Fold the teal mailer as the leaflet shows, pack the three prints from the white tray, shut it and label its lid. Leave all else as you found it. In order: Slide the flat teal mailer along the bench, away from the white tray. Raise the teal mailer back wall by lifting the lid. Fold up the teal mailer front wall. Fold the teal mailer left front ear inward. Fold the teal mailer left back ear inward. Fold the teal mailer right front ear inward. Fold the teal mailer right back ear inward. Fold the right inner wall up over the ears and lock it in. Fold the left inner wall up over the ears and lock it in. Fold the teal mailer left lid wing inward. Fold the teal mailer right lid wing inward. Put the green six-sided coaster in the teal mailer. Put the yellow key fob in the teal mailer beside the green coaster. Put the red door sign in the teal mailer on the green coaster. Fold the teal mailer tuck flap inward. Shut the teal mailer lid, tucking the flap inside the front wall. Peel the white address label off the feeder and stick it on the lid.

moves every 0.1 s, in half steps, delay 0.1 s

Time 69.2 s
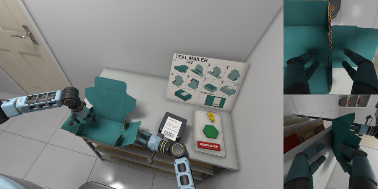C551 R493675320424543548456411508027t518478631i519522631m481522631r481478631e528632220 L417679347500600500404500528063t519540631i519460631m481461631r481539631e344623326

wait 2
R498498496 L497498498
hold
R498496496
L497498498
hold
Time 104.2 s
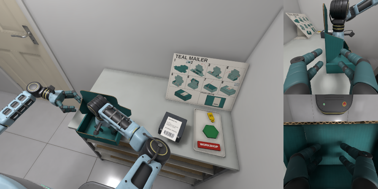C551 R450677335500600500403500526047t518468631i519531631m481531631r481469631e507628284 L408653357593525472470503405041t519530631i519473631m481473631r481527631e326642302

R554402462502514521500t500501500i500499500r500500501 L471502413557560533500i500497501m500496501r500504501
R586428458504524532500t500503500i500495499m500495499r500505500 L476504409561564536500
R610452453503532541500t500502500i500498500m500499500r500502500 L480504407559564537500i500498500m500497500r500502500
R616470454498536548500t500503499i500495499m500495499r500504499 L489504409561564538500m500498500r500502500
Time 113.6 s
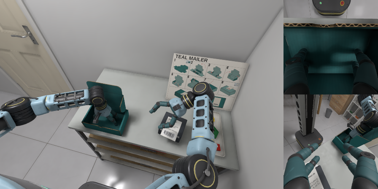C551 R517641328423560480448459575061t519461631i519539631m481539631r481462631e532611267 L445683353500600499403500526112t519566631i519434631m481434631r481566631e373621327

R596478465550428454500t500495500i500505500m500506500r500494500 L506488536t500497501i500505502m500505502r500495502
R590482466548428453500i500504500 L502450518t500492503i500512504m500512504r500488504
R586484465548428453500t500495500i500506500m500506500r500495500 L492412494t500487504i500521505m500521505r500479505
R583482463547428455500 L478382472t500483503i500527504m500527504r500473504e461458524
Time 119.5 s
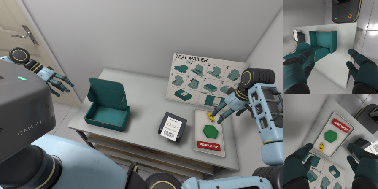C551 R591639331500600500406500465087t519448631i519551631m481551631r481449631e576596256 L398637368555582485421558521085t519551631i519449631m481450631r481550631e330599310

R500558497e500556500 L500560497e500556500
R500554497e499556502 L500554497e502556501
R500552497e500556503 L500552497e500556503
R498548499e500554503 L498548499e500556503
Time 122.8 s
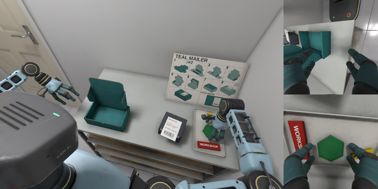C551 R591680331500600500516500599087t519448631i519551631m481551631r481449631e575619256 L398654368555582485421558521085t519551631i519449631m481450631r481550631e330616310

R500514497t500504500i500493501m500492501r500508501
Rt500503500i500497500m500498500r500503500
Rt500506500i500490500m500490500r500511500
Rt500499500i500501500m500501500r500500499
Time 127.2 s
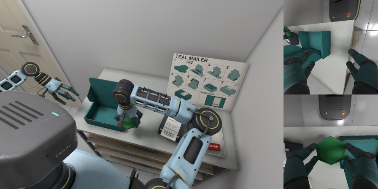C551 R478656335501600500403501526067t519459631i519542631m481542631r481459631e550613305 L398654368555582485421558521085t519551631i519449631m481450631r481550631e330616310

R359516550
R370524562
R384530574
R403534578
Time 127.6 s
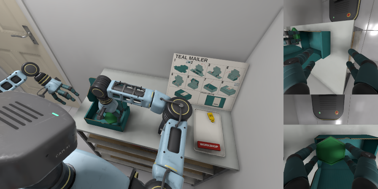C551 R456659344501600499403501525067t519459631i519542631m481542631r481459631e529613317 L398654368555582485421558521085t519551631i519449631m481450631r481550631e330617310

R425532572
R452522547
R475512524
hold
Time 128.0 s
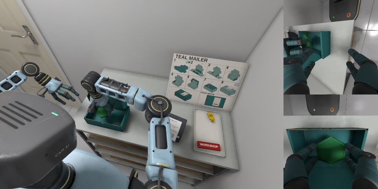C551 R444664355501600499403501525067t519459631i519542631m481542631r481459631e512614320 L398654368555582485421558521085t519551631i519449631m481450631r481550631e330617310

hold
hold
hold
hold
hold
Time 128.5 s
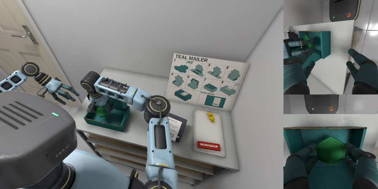C551 R443664356500600500403500525067t519459631i519542631m481542631r481459631e511615320 L398654368556582485421558521085t519551631i519449631m481450631r481550631e330617310

R504500498
hold
hold
R502498497
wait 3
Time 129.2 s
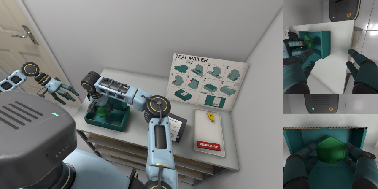C551 R443664355500600500403500525067t519459631i519542631m481542631r481459631e511615320 L398654368556582485421558521085t519551631i519449631m481450631r481550631e330617310

R503508500
R503522502
R498542506
R491556506500498500500
R484570506e476528500
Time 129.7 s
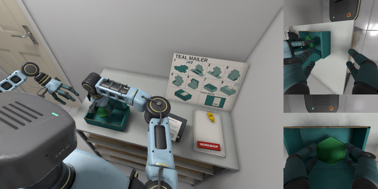C551 R444667356500600500403500525067t519459631i519542631m481542631r481459631e511616320 L398654368556582485421558521085t519551631i519449631m481450631r481550631e330617310

R479576505e468528500
R483568503
R490554500
R498532499
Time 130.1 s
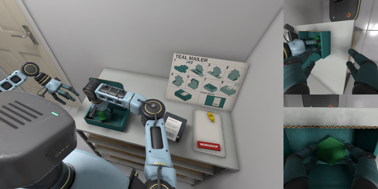C551 R440679357501600499403501524067t519459631i519542631m481542631r481459631e507621320 L398654368556582485421558521085t519551631i519449631m481450631r481550631e330616310

hold
R502504497
hold
hold
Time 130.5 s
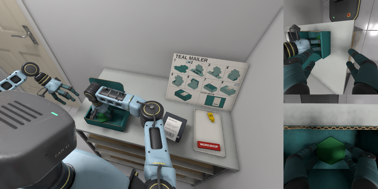C551 R440683358500600500403500524067t519459631i519542631m481542631r481459631e507623320 L398654368556582485421558521085t519551631i519449631m481450631r481550631e330616310

R501498498
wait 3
Rt500509500i500483499m500483499r500517499
Rt500502500i500497500m500497500r500503500
Rt500498500i500502500m500502500r500498500
R501500498t500496500i500504500m500504500r500496500
Rt500496500i500504500m500504500r500496500
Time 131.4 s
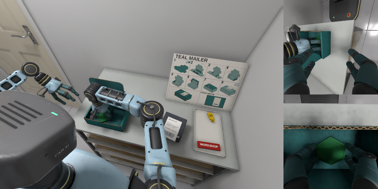C551 R440683358500600500403500524071t519457631i519544631m481544631r481457631e507623320 L398654368556582485421558521085t519551631i519449631m481450631r481550631e330616310

hold
Ri500501500
hold
R502494497
R502482497m500501500
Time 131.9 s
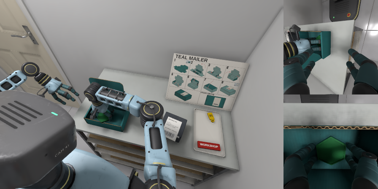C551 R440683358500600500403500524077t519454631i519546631m481547631r481454631e507623320 L398654368556582485421558521085t519551631i519449631m481450631r481550631e330616310

R506462495m500500499r500499500
R516436492m500499500
R531414480t500501500r500501500
R552404461r500501500
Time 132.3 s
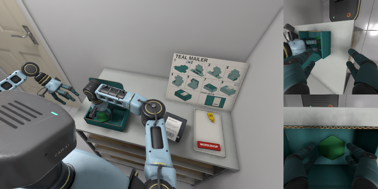C551 R441676357500600500403500524077t519454631i519546631m481547631r481454631e508621320 L398654368556582485421558521085t519551631i519449631m481450631r481550631e330616310

R570406439t500502500i500498500m500497500r500503500
R587420422t500507500i500489500m500489500r500510500e602466481
R602436418t500501500i500499500m500498500r500501500e613476472
R618456424t500501500i500499500m500499500r500500499e622482459
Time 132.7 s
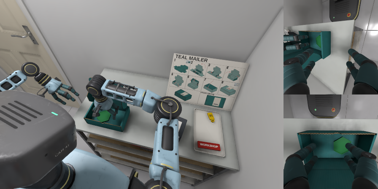C551 R452662348500600501403499524068t519458631i519542631m481541631r481459631e521615319 L398654368556582485421558521085t519551631i519449631m481450631r481550631e330616310

R629470435t500499500i500501500m500501500r500499500
R640482445t500501500
R644486452i500498500m500498500r500503500
R647490459t500507500i500490500m500490500r500510500
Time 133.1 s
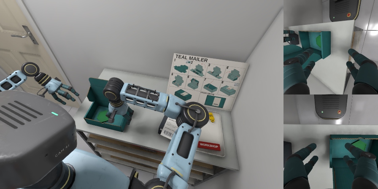C551 R473657338499600501403499524069t519457631i519542631m481542631r481458631e542613311 L398654368556582485421558521085t519551631i519449631m481450631r481550631e330616310

R647494472497496498500t500502500i500498500m500498500r500502500
R650498489498492499500t500508499i500490499m500489499r500511499
R650502506498490499500t500501500i500501500m500501500r500499500
R650504516498488499500r500498500e564502410
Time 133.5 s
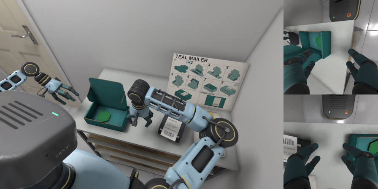C551 R497656334499600501402499522056t519464631i519535631m481535631r481466631e560614296 L398654368556582485421558521085t519551631i519449631m481450631r481550631e330616310

R651504522498486499500t500499500i500502500m500503500r500497500e550498415
R652504524500486497500
R652504527500486497500t500502500i500497500m500496500r500504500
R652506527501486498500t500506500i500491499m500490499r500510499
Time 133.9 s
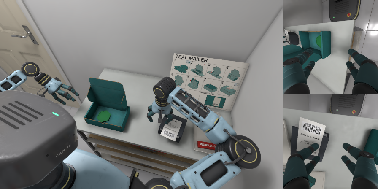C551 R521656338499600500401499515057t519463631i519537631m481537631r481463631e569615281 L398654368556582485421558521085t519551631i519449631m481450631r481550631e330616310

R652504527501486498500t500502500i500498500m500498500r500502500
R654504525501486498500
R654504525500486497500t500500501i500501500m500502500r500498500
R654506525500486497500t500501500r500499500
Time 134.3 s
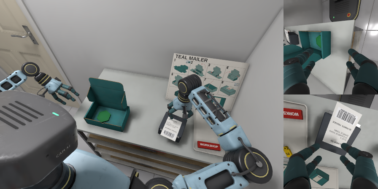C551 R546657343499600500400499507051t519466631i519533631m481533631r481467631e572615273 L398654368556582485421558521085t519551631i519449631m481450631r481550631e330616310

R651506526501486498500t500502500i500497500m500497500r500503500
R651508526501486498500t500507499i500490499m500490499r500510499e499494509
R651508526501488498500t500502500i500498500m500498500r500502500
R652510527502488497500t500507499i500490498m500490498r500510498
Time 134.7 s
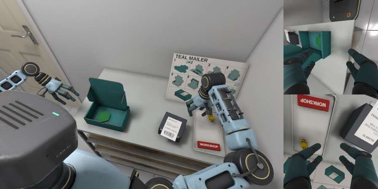C551 R570658348499600499400499499042t519470631i519529631m481528631r481472631e573615272 L398654368556582485421558521085t519551631i519449631m481450631r481550631e330616310

R645510524502490497500t500499500i500502500m500502500r500498500
R630508521502490497500m500502501r500498501
R602506516t500498501
R563504508501496496500
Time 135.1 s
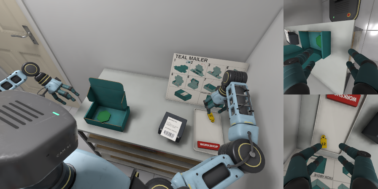C551 R593659352498600500400498493041t519471631i519528631m481528631r481472631e570614279 L398654368555582485421558521085t519551631i519449631m481450631r481550631e330616310

R529502504
hold
hold
hold
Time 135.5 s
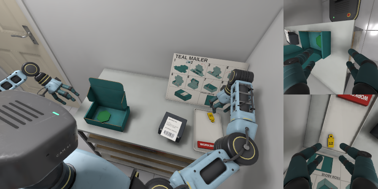C551 R599660353500600500400500492043t519471631i519529631m481529631r481471631e568614283 L398654368555582485421558521085t519551631i519449631m481450631r481550631e330616310

R500536500500506500500
R499574502500514500500
R498606503500516500500
R498610503501516498500
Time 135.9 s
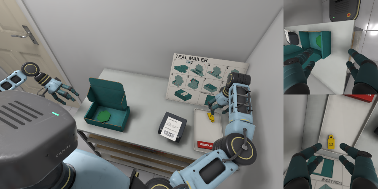C551 R599667353500600500400500496043t519471631i519530631m481529631r481471631e568616283 L398654368555582485421558521085t519551631i519449631m481450631r481550631e330616310

R499586502
R498556499
R500532497
R500522497
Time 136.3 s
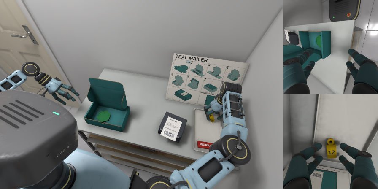C551 R599680354500600500400500501043t519471631i519530631m481529631r481471631e567622284 L398654368555582485421558521085t519551631i519449631m481450631r481550631e330616310

R500514497
hold
hold
Rt500501500m500499500r500501500
Rt500507499i500491499m500490498r500510498
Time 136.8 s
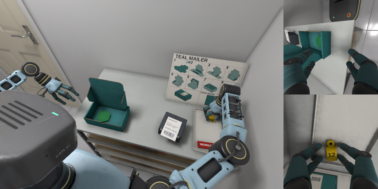C551 R599682354501600500400501501043t519470631i519530631m481529631r481471631e567623284 L398654368555582485421558521085t519551631i519449631m481450631r481550631e330616310

Rt500514496i500481495m500480494r500520494
Rt500518494i500475492m500474491r500525491
Rt500513496i500481494m500481494r500519494
Rt500504500i500494499m500492499r500508499
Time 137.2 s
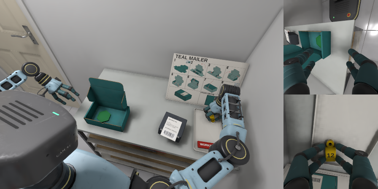C551 R599683354501600500400501501023t519480629i519519629m481519629r481480629e567623284 L398654368555582485421558521085t519551631i519449631m481450631r481550631e330616310

Rt500501501i500499501m500496500r500504500
Rt500506499i500491498m500489497r500512497
Rt500512496i500482493m500480492r500520492
Rr500521492
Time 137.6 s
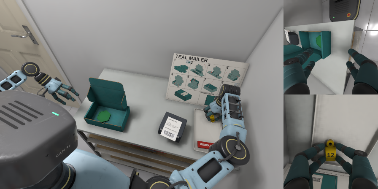C551 R599683354501600500400501501023t519480630i519519630m481520630r481480630e567623284 L398654368555582485421558521085t519551631i519449631m481450631r481550631e330616310

Ri500482493
Rm500480492
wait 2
R500496500
R500492500
R498486499
R500484497e500490503
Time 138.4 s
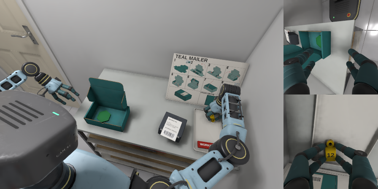C551 R599682354500600500400500501022t519480630i519519630m481519630r481481630e567623284 L398654368555582485421558521085t519551631i519449631m481450631r481550631e330616310

R500484497e500488503
R500478497
R500450497
R497416498
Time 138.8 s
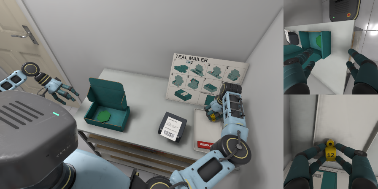C551 R599679354501600500400501501022t519480630i519519630m481519630r481481630e567621284 L398654368555582485421558521085t519551631i519449631m481450631r481550631e330616310

R489388495500502500500
R476382493
R443406487499504502500
R411436481499506502500
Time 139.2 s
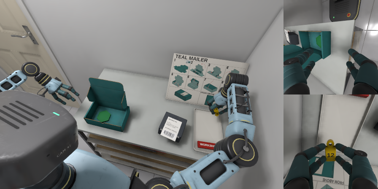C551 R597662353501600500400501502022t519480630i519519630m481519630r481481630e569616282 L398654368555582485421558521085t519551631i519449631m481450631r481550631e330616310

R381468474499508502500e522494452
R363486469500508500500
R351496465499508502500
R346500465499508502500
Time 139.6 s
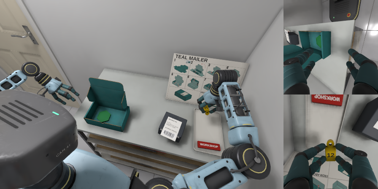C551 R578656350502600501400501506022t519480630i519519630m481519630r481481630e572614275 L398654368555582484421558521085t519551631i519449631m481450631r481550631e330616310

R345502466498510503500
R347502467498510503500
R348500466499510504500e496500512 Le500504503
R346498465499510504500e494496523
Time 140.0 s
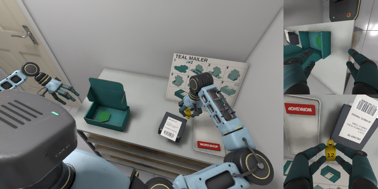C551 R553657345502600500401502512022t519480630i519519630m481519630r481481630e573615272 L398654368555582484421558521085t519551631i519449631m481450631r481550631e330616310

R346498465500508503500
R345498466499508502500
R347498467499508502500
R347498467498510503500
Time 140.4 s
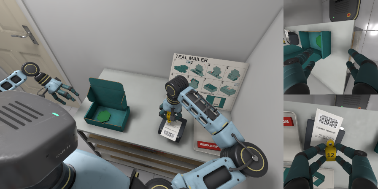C551 R528656340502600501401501516022t519480630i519519630m481519630r481481630e571615276 L398654368555582485421558521085t519551631i519449631m481450631r481550631e330616310

R348498466498510503500
R347498467500510503500e449496586
R346498475500508503500e437494593
R347500485500506503500e419490597
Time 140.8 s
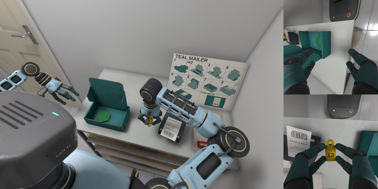C551 R503656335501600500402501522022t519480630i519519630m481519630r481481630e565615289 L398654368555582485421558521085t519551631i519449631m481450631r481550631e330616310

R348506503e404496601
R348508520e389496598
R349510533e374496592
R351512541500502503500e370500580
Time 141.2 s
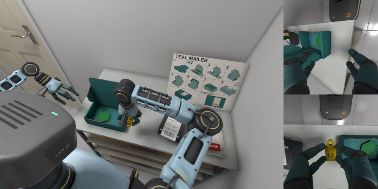C551 R479657336501600500403501524022t519480630i519519630m481519630r481481630e551613305 L398654368555582485421558521085t519551631i519449631m481450631r481550631e330616310

R363520552e374502563
R383528564
R415536575
R445538574
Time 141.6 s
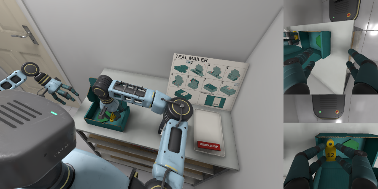C551 R457660345501600499403501525022t519480630i519519630m481519630r481481630e530613316 L398654368555582485421558521085t519551631i519449631m481450631r481550631e330616310

R472528554
R489516529
hold
hold
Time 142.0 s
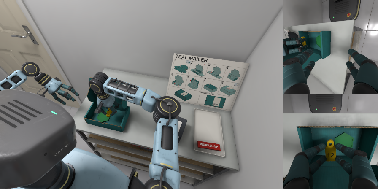C551 R452664354501600500403501525022t519480630i519519630m481519630r481481630e520615319 L398654368555582485421558521085t519551631i519449631m481450631r481550631e330616310

hold
hold
R500506497
R500510497
R500518497
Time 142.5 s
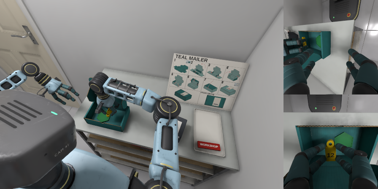C551 R452664354500600500403500525022t519480630i519519630m481519630r481481630e520615319 L398654368556582485421558521085t519551631i519449631m481450631r481550631e330616310

R501524498
R507536497
R513548495
R523562492
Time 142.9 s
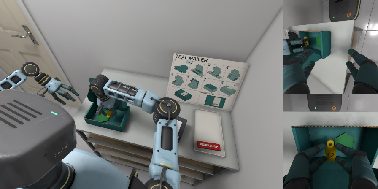C551 R452668354500600500403500525022t519480630i519519630m481519630r481481630e520617319 L398654368556582485421558521085t519551631i519449631m481450631r481550631e330616310

R530572489
R523566492
R515554493
R505532496
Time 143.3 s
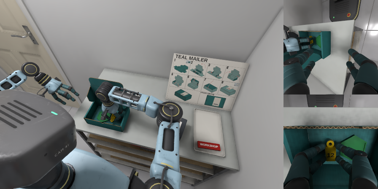C551 R456679353500600500403500525022t519480630i519519630m481519630r481481630e524622318 L398654368556582485421558521085t519551631i519449631m481450631r481550631e330616310

hold
hold
hold
hold
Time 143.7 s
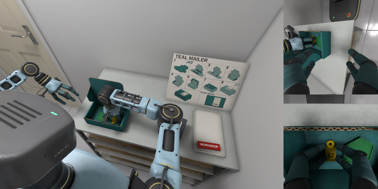C551 R456683353500600500403500525022t519480630i519519630m481519630r481481630e524624317 L398654368556582485421558521085t519551631i519449631m481450631r481550631e330616310

R501500498
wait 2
Rt500510497m500479491r500520491
Rt500506498i500489496m500487495r500513495
Rt500501500i500498500m500498500r500502500
Rt500498500i500502500m500502500r500498500
Rt500496500i500504500m500504500r500496500
Rt500496500i500504500m500504500r500496500
hold
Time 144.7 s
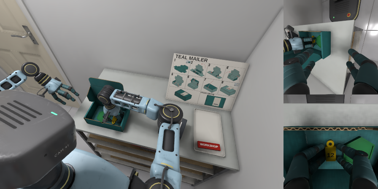C551 R456683353500600500403500525028t519477630i519521630m481522630r481478630e524624317 L398654368556582485421558521085t519551631i519449631m481450631r481550631e330616310

Rm500503500
Ri500502500r500498500
R501494498i500502500m500503500r500498500
R501484498i500502500r500497500
R497462498i500502500
R484434498t500499501i500502501m500502501r500498501
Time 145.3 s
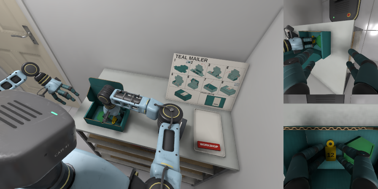C551 R456682353500600500403500525033t519475630i519524630m481525630r481475630e524624317 L398654368556582485421558521085t519551631i519449631m481450631r481550631e330616310

R479408492t500498501i500502501r500498501
R483396468i500502501
R508398444i500502501m500501501
R543416425t500499500
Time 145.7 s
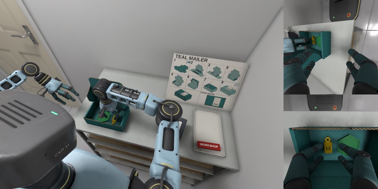C551 R454670352500600500403500525037t519473631i519526631m481527631r481473631e523619318 L398654368556582485421558521085t519551631i519449631m481450631r481550631e330616310

R580438425e586476472
R615460432e610486455
R635476441e624494436
R646486446498502499500e626498423
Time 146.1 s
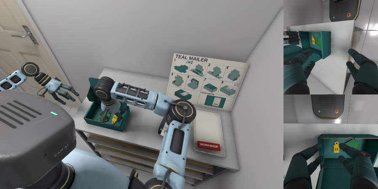C551 R463658341500600501403499525039t519473631i519528631m481528631r481473631e535615314 L398654368556582485421558521085t519551631i519449631m481450631r481550631e330616310

R651490450497510498500t500499500r500499500
R653494454497524498500
R653498457497540498500
R653502461498556499500
